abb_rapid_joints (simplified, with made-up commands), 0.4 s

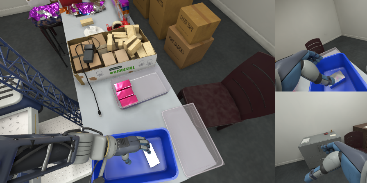R joints -4 4 17 136 -1 -25 73, 647 71 415, 39 78 -49, 89 -46 -3, 81, tips 13 -10 103, 18 89 104, 3 90 105, -11 90 102. L joints 67 32 -15 136 -19 -44 48, 334 598 205, 43 21 -88, 11 -98 -18, 64, tips 13 -1 105, 18 -77 105, 3 -78 105, -11 -78 102. Torso joints 572. Camera 339 593 718, -43 17 -89, 37 93 0
T_ROB_R: MoveAbsJ [-4.1,3.7,17.0,136.1,-1.4,-25.5,72.6], v10, fine, tool0;
T_ROB_R: g_MoveTo 80.6;
T_ROB_R: Set_thumb [12.5,-10.3,103.3];
T_ROB_R: Set_index [17.8,89.0,104.3];
T_ROB_R: Set_middle [3.3,89.6,105.3];
T_ROB_R: Set_ring [-10.6,89.9,102.2];
T_ROB_L: MoveAbsJ [67.0,32.3,-15.5,136.4,-18.7,-43.8,47.7], v10, fine, tool0;
T_ROB_L: g_MoveTo 63.9;
T_ROB_L: Set_thumb [12.8,-1.1,104.8];
T_ROB_L: Set_index [17.8,-77.4,105.5];
T_ROB_L: Set_middle [2.9,-77.8,105.3];
T_ROB_L: Set_ring [-10.6,-77.9,101.9];
Set_torso [572.0];

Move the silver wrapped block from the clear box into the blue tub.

Stop;
